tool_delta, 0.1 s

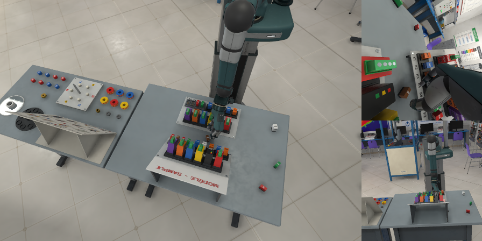R 106 966 505, -43 90 -6, 14 1 -99, 26, tips 15 18 125, 15 76 126, 6 44 74. Base. Camera 1044, -4 86 52, 100 5 0

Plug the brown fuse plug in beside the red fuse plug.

R508504521500500500499t500500500i500500500m500500500 B500500500
